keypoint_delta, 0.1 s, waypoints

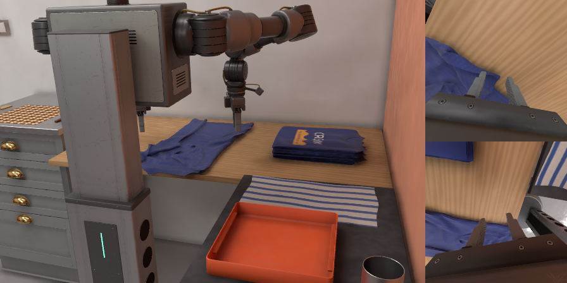R 74 467 1503, 0 100 1, 9 1 -100, 44. L -327 533 1744, 0 100 -2, -20 2 98, 44. Base. Camera 628, -1 33 94, 100 4 0

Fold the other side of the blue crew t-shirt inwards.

R531500485508500500493500499 L513514510486501494514501503 B500500500
